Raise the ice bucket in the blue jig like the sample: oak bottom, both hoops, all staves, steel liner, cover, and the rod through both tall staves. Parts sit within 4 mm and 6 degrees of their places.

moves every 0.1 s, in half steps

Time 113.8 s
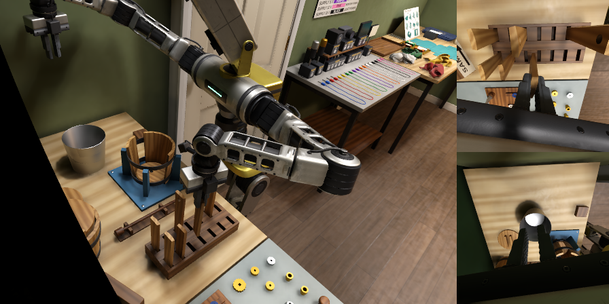C538 R376623497500600500558500582016e419594549 L505666394500600500587500549008e575608377

L459466571501598502500e437450501
L434470571501600502500
L421472571501600504500
L417472573504598505500
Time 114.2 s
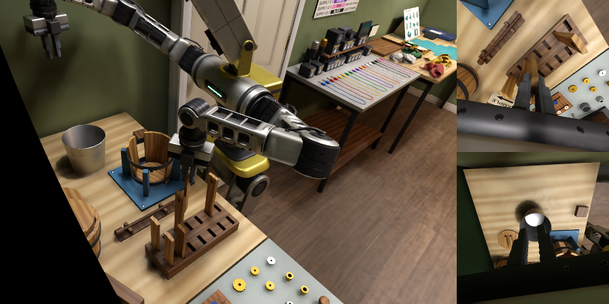C538 R376623497500600500558500582016e419594549 L495659409499600500598501478008e557598377

L415472572504598505500
L415472572503598503500
L415472572503598503500e395486534
L416472571505598502500
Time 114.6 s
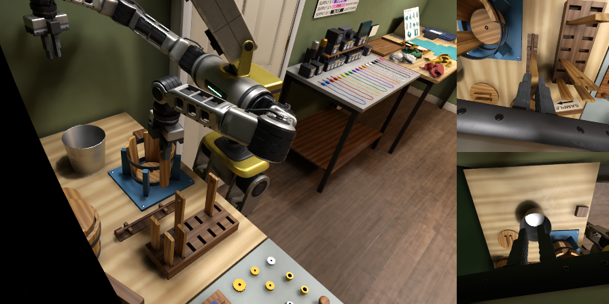C538 R376623497500600500558500582016e419594549 L474652426499600504550504413008e533594382

L418470570505598502500
L419470572505598502500
L419472572504598501500
L418472570504598501500
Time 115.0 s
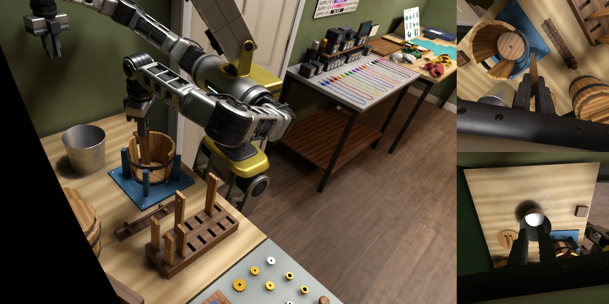C538 R376623497500600500558500582016e419594549 L456645442503600507479508402008e511596393

L418472568504598501500
L425474564503592501500
L437482556502582499500
L467500526502556499500
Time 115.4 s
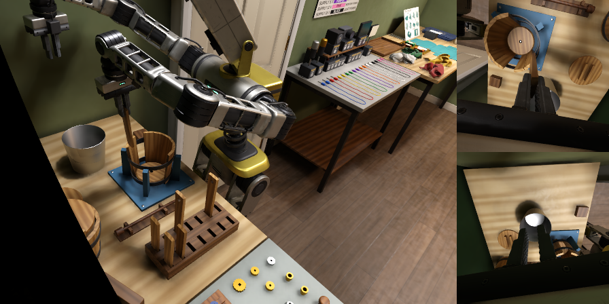C538 R376623497500600500558500582016e419594549 L440640455509599506423511437008e494598411

L497516497500530500500
L506514487501512502500
L504506492
hold
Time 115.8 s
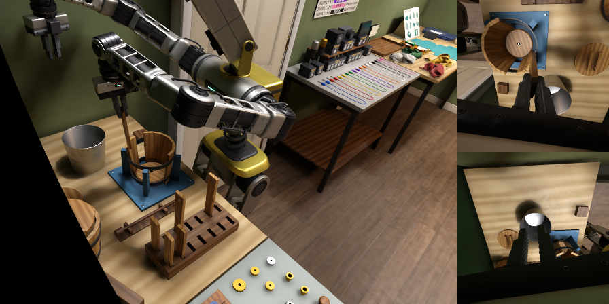C538 R376622497500600500558500582016e419594549 L439642455509599506415511449008e493600411

L500500500
L500504500
L503520501
L505542502
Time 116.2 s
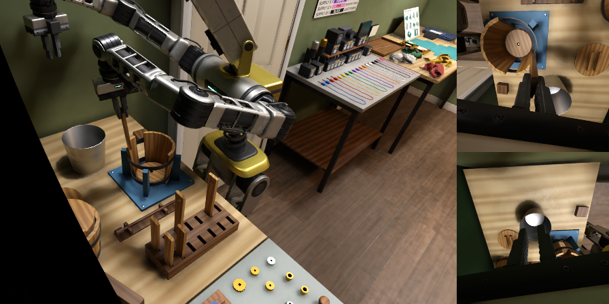C538 R376623497500600500558500582016e419594549 L439643455509599506415511449008e493601411

L505556502e500518487
L505564502
L505570502
L505574502
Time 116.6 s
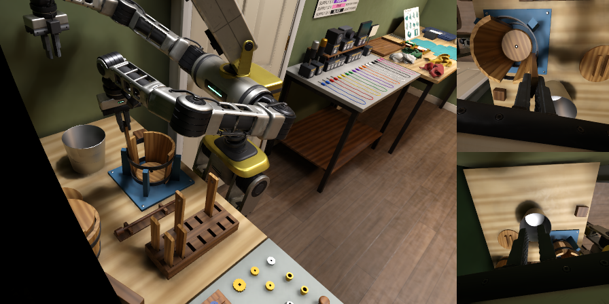C538 R376623497500600500558500582016e419594549 L441658455509599505415511449008e493606408

L505574502
L505572502
L505562502
L503552503
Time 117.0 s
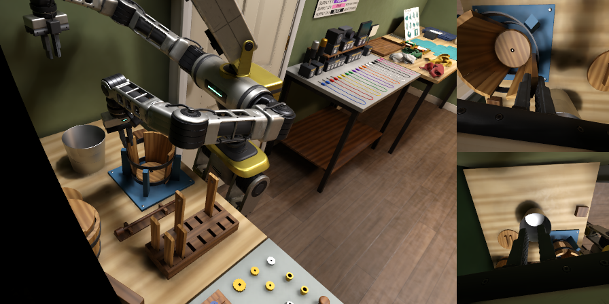C538 R376623497500600500558500582016e419594549 L442672456509599505415511449008e492614406

L503544501
L503538501
L503532501
L501524502
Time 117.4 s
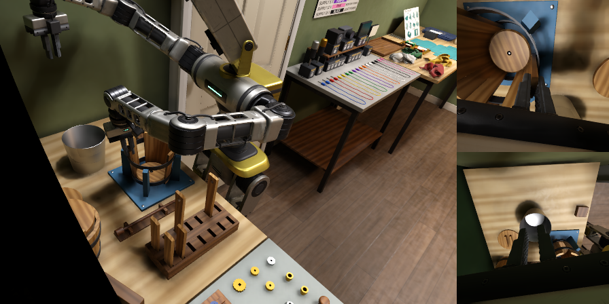C538 R376623497500600500558500582016e419594549 L442681456509599506415511449008e491618406

L500512500
hold
hold
L500500500500500500513
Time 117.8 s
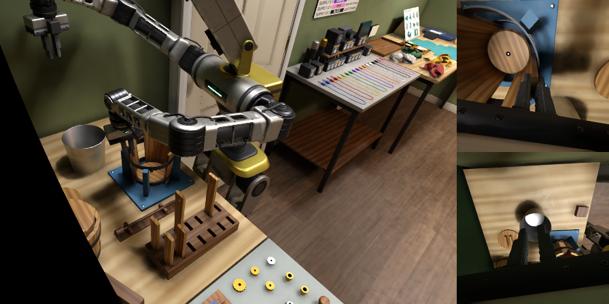C538 R376623497500600500558500582016e419594549 L442683456509599506415511449008e491619406

hold
hold
hold
L500488500
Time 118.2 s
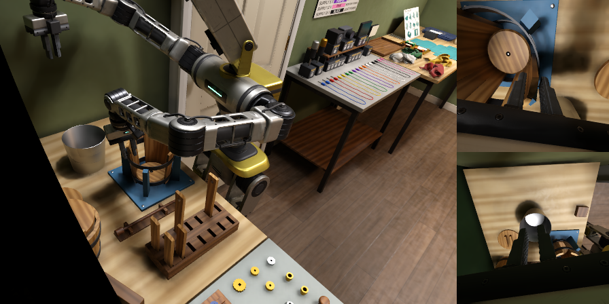C538 R376623497500600500558500582016e419594549 L442683456509599506415511449021e491619406

L497464497500498500500
L505452484498480501503
L522460461498450501500
L537470443499426503500
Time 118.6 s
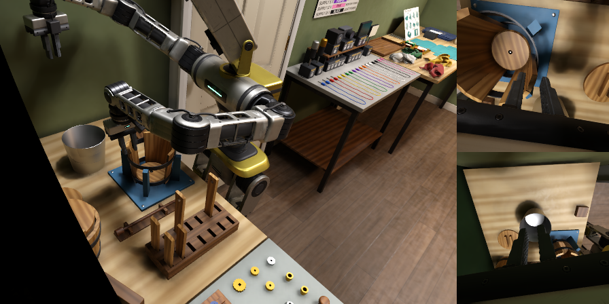C538 R375623498500600500558500582016e419594549 L444675452508599506425510434024e495614402

L544476432499412503500
L549478426498406501500e571468436
L549478426497404499500e575466442
L549478426496404499500
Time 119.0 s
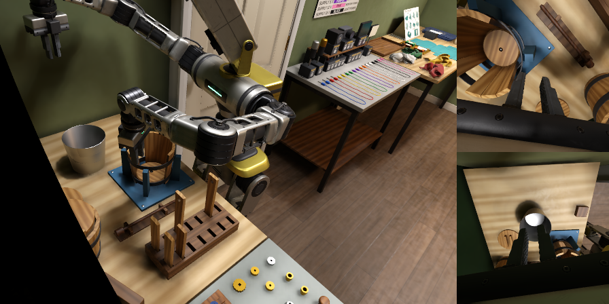C538 R376623497500600500558500582016e419594549 L455670437501600508483508402024e510607388

L549480426496406499500
L549478426497406499500
L551478426497404497500
L551480426497404497500
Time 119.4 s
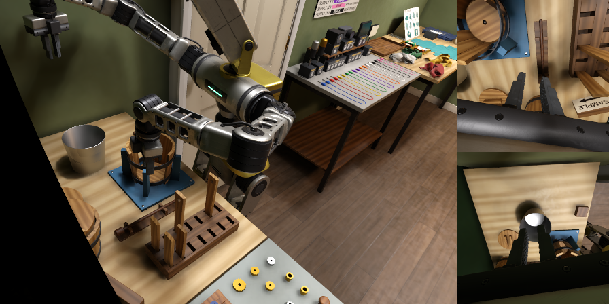C538 R376623497500600500558500582016e419594549 L464666424497600506543506410024e528603380

L551480426497404497500e578484480
L551478426499404496500e578484486
L551478426499404496500e575488489
L553478425499406496500e573494492
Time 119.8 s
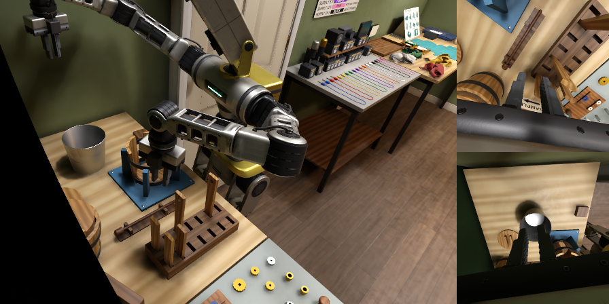C538 R376623497500600500558500582016e419594549 L477661406496600501595504469024e545600377

L553480425499406496500
L551486427501406496500
L551496427501404496500
L546518436501414496500
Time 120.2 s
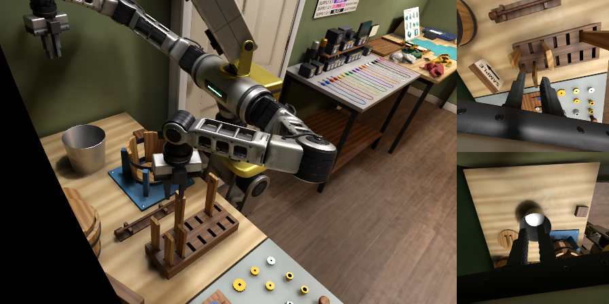C538 R376623497500600500558500582016e419594549 L489658390498600500592501539024e560602376

L536544450501434496500
L524558466501456497500
L513560483500476500500e508518497
L504544494
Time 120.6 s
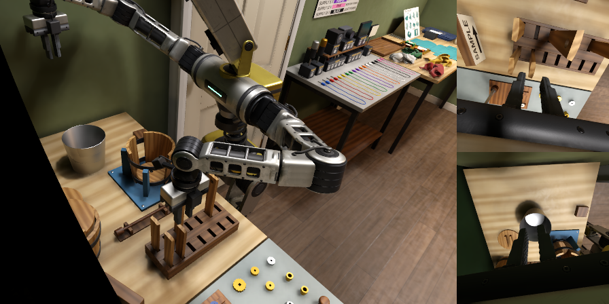C538 R376623497500600500558500582016e419594549 L494669382500600501572500569024e566607375

L499520498
L500504500
L500498500500500500500
hold
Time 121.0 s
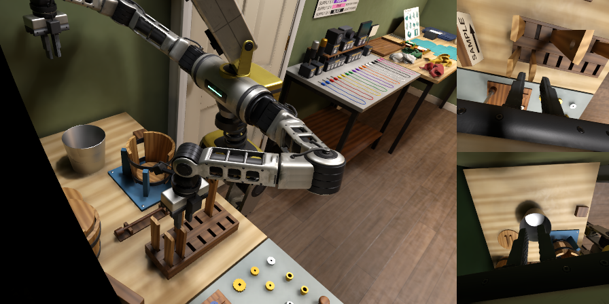C538 R376623497500600500558500582016e419594549 L495671382500600500572500569024e566608375

L500512500
L500536500
L500552500
L500552500
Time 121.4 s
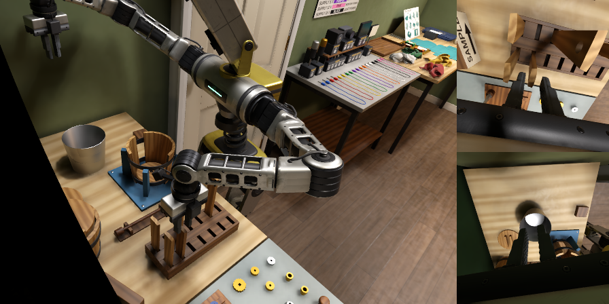C538 R376623497500600500558500582016e419594549 L495678382500600500572500569024e565610374

L501538502
L501518502
L500504500498500501475
hold
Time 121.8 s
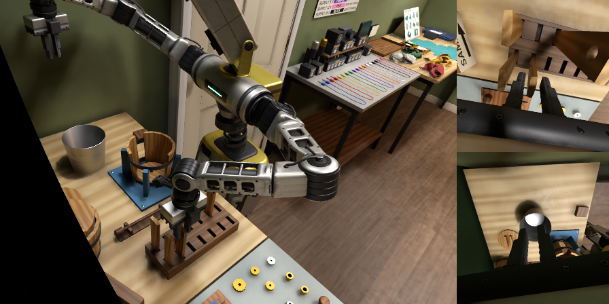C538 R376623497500600500558500582016e419594549 L495683382500600500572500569023e565611374

L500500500500500500500
hold
L500484500
L500458500
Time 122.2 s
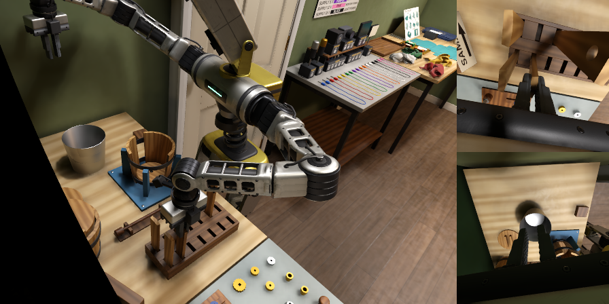C538 R376623497500600500558500582016e419594549 L495682382500600500572500569008e565611374

L497438503500504500500
L492432509500512500500e498470507
L479440524500534500500
L457454547500566500500
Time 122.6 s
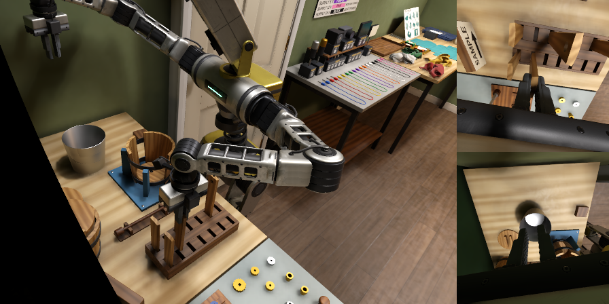C538 R376623497500600500558500582016e419594549 L492668385499600500580501560008e564606375

L444464566500588500500
L439466576501598502500
L441468580501602504500
L443468581502604506500e429476516
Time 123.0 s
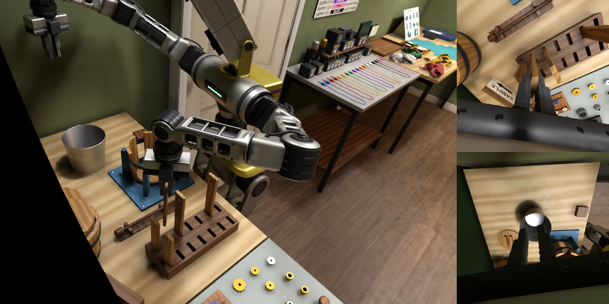C538 R376623497500600500558500582016e419594549 L481661397499600500600501504008e548601376

L444470583502602506500
L442468583502602506500
L444470583503602503500
L444470583505602502500
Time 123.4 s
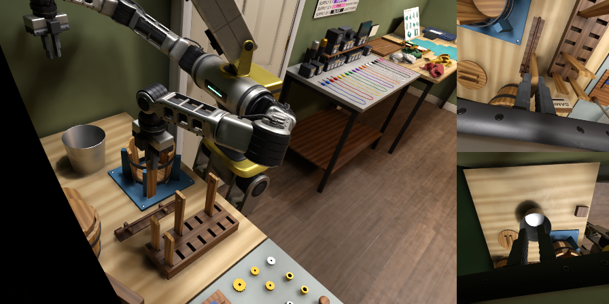C538 R376623497500600500558500582016e419594549 L467654417498600503568504426008e532597381

L444470583505602502500
L446470582505602502500
L448470581505602502500e423498552
L449470579505598502500
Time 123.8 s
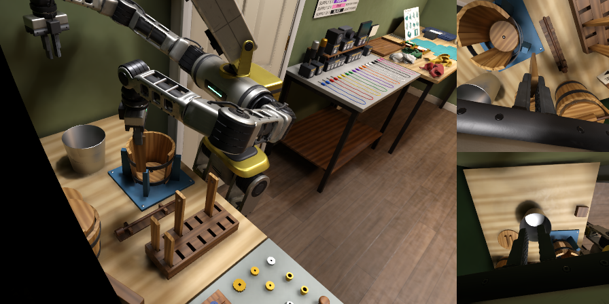C538 R376623497500600500558500582016e419594549 L455647435501600508498508400008e514598390

L454472571504588501500
L463480557504572499500
L475488538502548499500
L489494517501522502500
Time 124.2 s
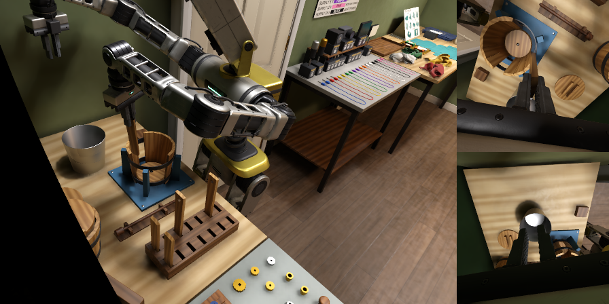C538 R375623497500600500558500582016e419594549 L446643447506599509448511415008e501598401

hold
hold
hold
L501520502
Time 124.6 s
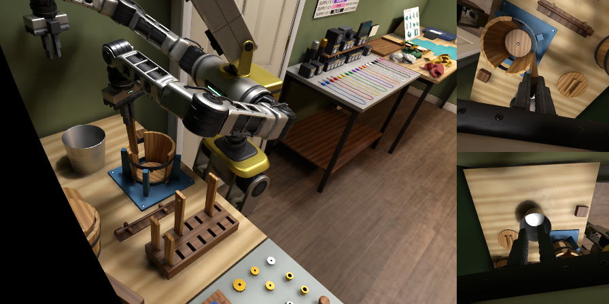C538 R376623497500600500558500582016e419594549 L446643448506599509446510417008e501598401

L503542503
L505558502
L503566503502500499500
L504570505
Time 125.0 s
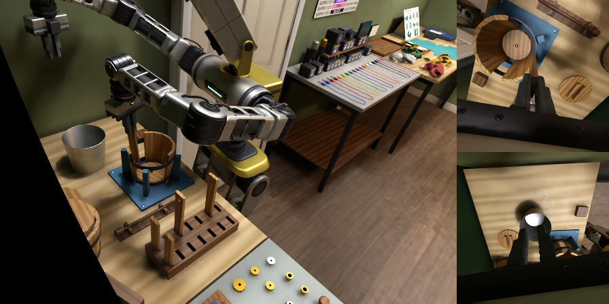C538 R376623497500600500558500582016e419594549 L447654448506599509446511417008e500604399

L504572505
L504574505
L504572505
L504562505
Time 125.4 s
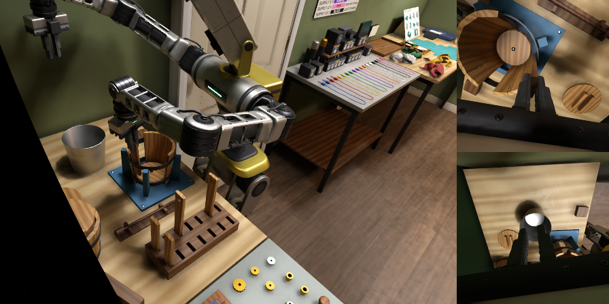C538 R376623497500600500558500582016e419594549 L448670449506599509446511417008e499611397

L502552506
L501544504
L503538501
L503532501
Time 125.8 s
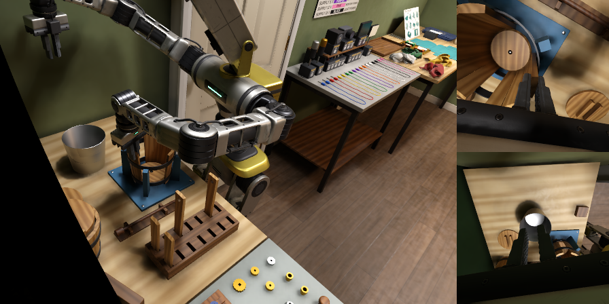C538 R376623497500600500558500582016e419594549 L448680450506599509446511417008e498616397

L500524500
L500512500
hold
hold
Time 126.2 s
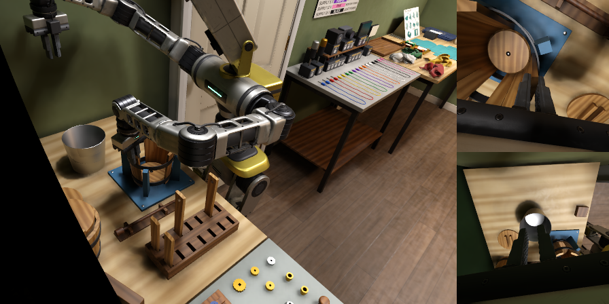C538 R376623497500600500558500582016e419594549 L448683450506599509446511417008e498618397

L500502500500500500513
hold
hold
hold
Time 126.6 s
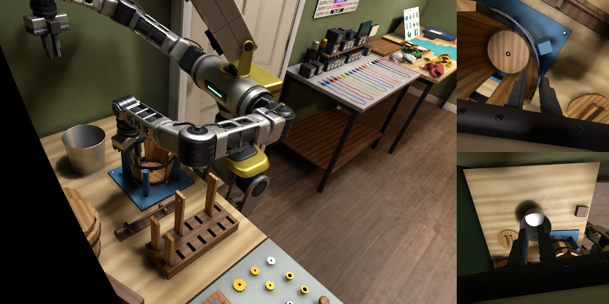C538 R376623497500600500558500582016e419595549 L448683450506599509446511417021e498618397

L500484500e501484502
L497460497
L502444487498502501503
L511444469498504501500
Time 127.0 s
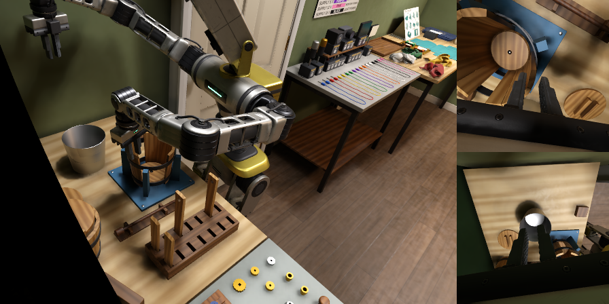C538 R376623497500600500558500582016e419595549 L449674448505599508445510417024e499614397

L522458446498506501500
L534482419496508501500
L541496404496508501500
L543502398496510501500
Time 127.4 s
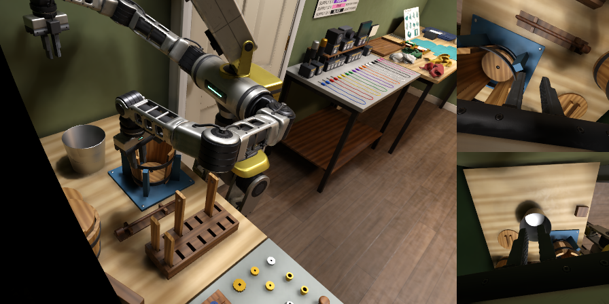C538 R376623497500600500558500582016e419595549 L456671431505600506440508420024e510611387

L542502399497510503500
L542502401497510503500
L544502400496510501500
L544502400494510502500e576500470
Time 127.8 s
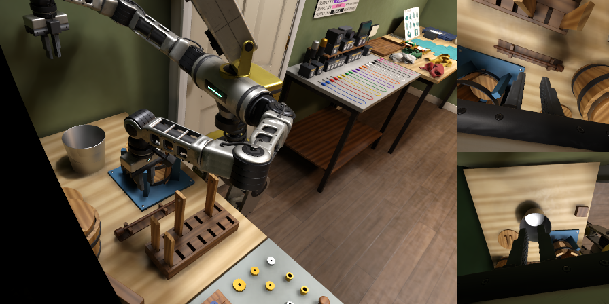C538 R376623497500600500558500582016e419595549 L466671409503600503434504425024e528613378

L541502404494510502500e574500475
L538500407497508503500e569504480
L535502418496508501500
L527500431496506501500
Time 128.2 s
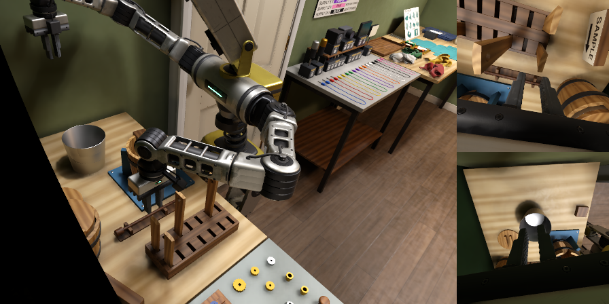C538 R376623497500600500558500582016e419594549 L474671391501600500429501429024e543614373

L518500454498504501500
hold
L503500497
hold
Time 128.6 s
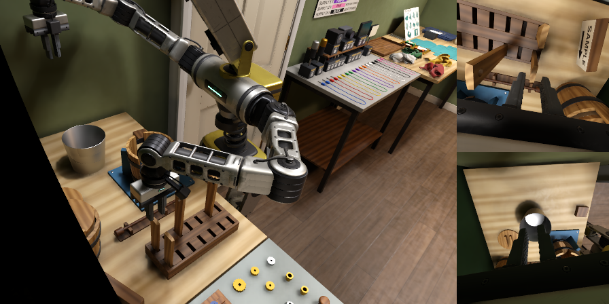C538 R376623497500600500558500582016e419594549 L476671387501600500428500430024e547614373

L500500500
L498512501
L498536501
L500552500500502500500
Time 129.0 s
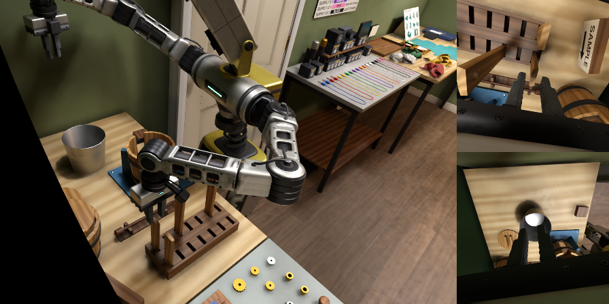C538 R376623497500600500558500582016e419594549 L476676387501600500428500430024e546616373

L500552500
L500538500
hold
L498502501501500502475
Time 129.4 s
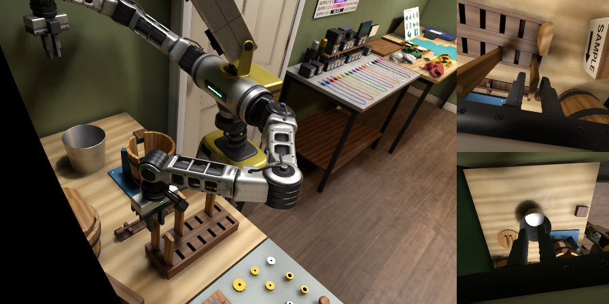C538 R376623497500600500558500582016e419594549 L476683387501600500428500431024e546619372

L500500500
hold
hold
L500486500
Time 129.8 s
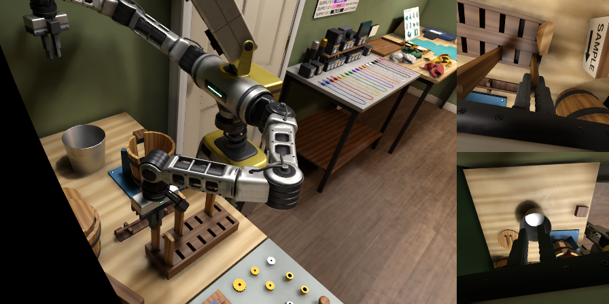C538 R376623497500600500558500582016e419594549 L476682387500600500428500431008e546619372

L500460500
L497438503500502500500
L494432506500510500500
L482440521500532500500e477468508
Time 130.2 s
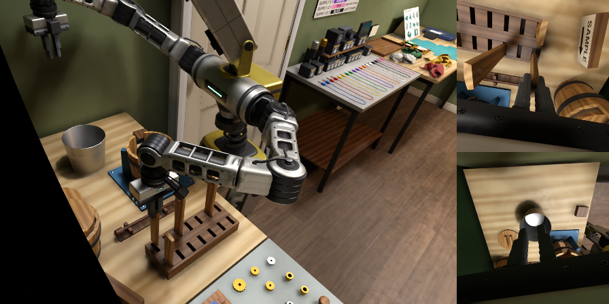C538 R376623497500600500558500582016e419594549 L475670388500600500424500435008e546615373

L466454543498564501500
L456462564498588501500
L460464575499598503500
L466464579501600504500
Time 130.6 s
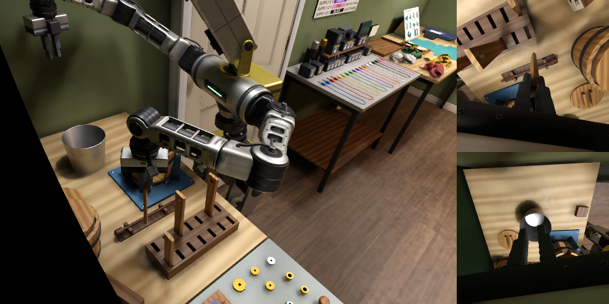C538 R375623497500600500558500582016e419594549 L467662399499600499401499485008e536611375

L473464583501602504500
L479462586501602504500e455480522
L479462587504602505500
L479462587506600504500
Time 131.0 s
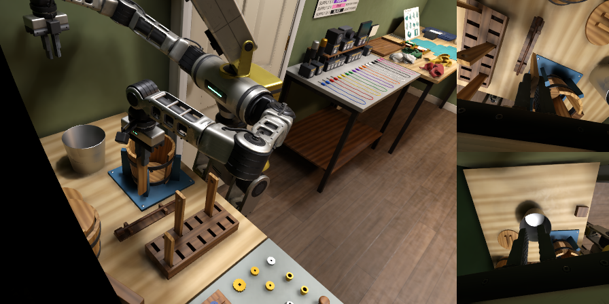C538 R376623497500600500558500582016e419595549 L461653420496600503424495565008e526607380

L481462587506600504500
L482464584505598502500
L484466582505594502500
L487470572504584501500
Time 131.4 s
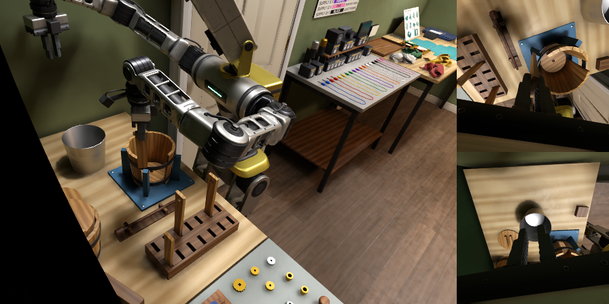C538 R376623497500600500558500582016e419594549 L457645438499600509485491598008e513606387

L488474557504568501500e459490535
L492482539504546501500
hold
L501500502500504500500
